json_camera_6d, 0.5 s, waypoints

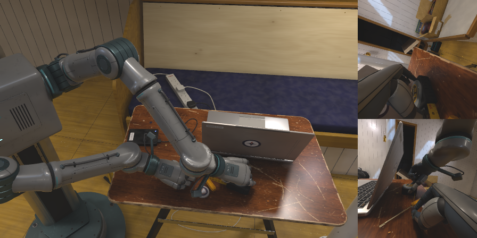R 49 181 941, 61 33 72, 72 15 -68, 0, tips 16 42 120, 17 53 120, 7 32 70, -8 28 65, -17 31 56. L 191 193 908, 26 31 91, -94 -11 31, 43, tips 9 -4 123, 15 -91 122, 7 -33 70, -8 -29 64, -17 -31 57. Camera 1552, -2 -73 -68
{"right": {"position": [0.049, 0.181, 0.941], "rotation": [0.332, -0.932, 0.142, 0.717, 0.152, -0.680], "gripper": 0.000, "thumb": [0.016, 0.042, 0.120], "index": [0.017, 0.053, 0.120], "middle": [0.007, 0.032, 0.070], "ring": [-0.008, 0.028, 0.065], "little": [-0.017, 0.031, 0.056]}, "left": {"position": [0.191, 0.193, 0.908], "rotation": [-0.198, 0.944, -0.263, -0.944, -0.112, 0.310], "gripper": 0.043, "thumb": [0.009, -0.004, 0.123], "index": [0.015, -0.091, 0.122], "middle": [0.007, -0.033, 0.070], "ring": [-0.008, -0.029, 0.064], "little": [-0.017, -0.031, 0.057]}}

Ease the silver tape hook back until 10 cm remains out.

{"right": {"position": [0.052, 0.181, 0.942], "rotation": [0.328, -0.933, 0.144, 0.718, 0.147, -0.681], "gripper": 0.000, "thumb": [0.020, 0.072, 0.101], "index": [0.024, 0.019, 0.100], "middle": [0.007, 0.032, 0.070], "ring": [-0.008, 0.028, 0.063], "little": [-0.016, 0.031, 0.057]}, "left": {"position": [0.189, 0.196, 0.908], "rotation": [-0.199, 0.944, -0.264, -0.947, -0.116, 0.299], "gripper": 0.028, "thumb": [0.023, -0.048, 0.113], "index": [0.018, -0.048, 0.118], "middle": [0.007, -0.033, 0.069], "ring": [-0.008, -0.029, 0.062], "little": [-0.017, -0.031, 0.057]}}
